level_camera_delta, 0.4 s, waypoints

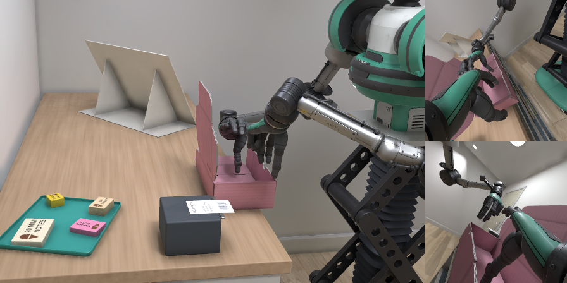R 97 455 1261, 6 57 -82, 4 -82 -57, 96, tips 14 -37 105, 21 130 107, 4 130 108, -13 131 104, -31 125 83. L 153 431 1147, -2 100 4, 19 4 -98, 66, tips 15 -6 124, 24 -87 125, 6 -87 125, -10 -40 67, -21 -39 60. Base. Camera 1403, 1 31 95, 100 -5 0

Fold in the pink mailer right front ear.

R487496597541495505500t501501501i500500500m500500500r500500501l500499501 L469502527500499500499t500500500i500500500m500500500r500500500l501501499 B501500500
